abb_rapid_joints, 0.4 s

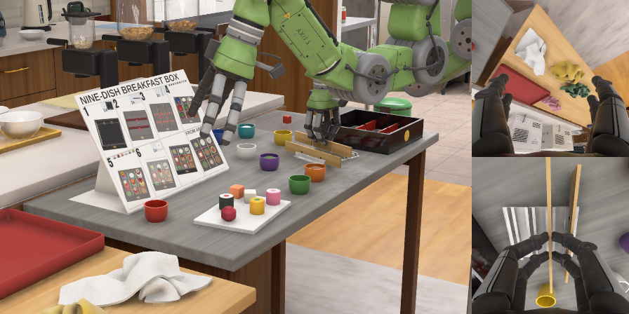R joints 8 -9 48 64 134 129 54, 491 -254 58, 0 0 -100, 31 95 0, 0, tips 19 -7 145, 18 7 146, -18 7 146, -18 -8 146. L joints 74 -10 83 62 128 153 3, 255 633 322, 27 26 -93, -69 72 0, 126, tips 18 74 147, 18 -74 147, -18 -74 147, -18 74 147. Torso joints 784. Base. Camera -494 1686 642, 53 -80 -28, -84 -55 0
T_ROB_R: MoveAbsJ [7.9,-9.1,48.2,63.9,133.7,128.9,53.8], vmax, fine, tool0;
T_ROB_R: g_MoveTo 0.0;
T_ROB_R: Set_thumb [18.7,-7.3,145.4];
T_ROB_R: Set_index [18.4,7.1,145.7];
T_ROB_R: Set_middle [-18.4,6.9,145.6];
T_ROB_R: Set_ring [-18.4,-7.6,145.6];
T_ROB_L: MoveAbsJ [74.2,-10.4,82.7,62.1,128.1,152.7,2.7], vmax, fine, tool0;
T_ROB_L: g_MoveTo 126.1;
T_ROB_L: Set_thumb [18.4,74.0,146.6];
T_ROB_L: Set_index [18.4,-74.1,146.5];
T_ROB_L: Set_middle [-18.4,-74.1,146.5];
T_ROB_L: Set_ring [-18.4,74.1,146.5];
Set_torso [784.0];
Set_base [0.0,0.0,0.0];

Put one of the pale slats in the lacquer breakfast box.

T_ROB_R: MoveAbsJ [14.2,-11.7,61.0,60.2,125.3,141.2,33.2], vmax, fine, tool0;
T_ROB_R: g_MoveTo 0.1;
T_ROB_R: Set_thumb [18.7,15.9,131.4];
T_ROB_R: Set_index [18.4,-27.0,123.4];
T_ROB_R: Set_middle [-18.4,-25.6,123.8];
T_ROB_R: Set_ring [-18.4,25.6,123.0];
T_ROB_L: MoveAbsJ [74.2,-10.4,82.8,62.1,128.0,152.7,2.7], vmax, fine, tool0;
Set_base [0.1,0.1,0.0];
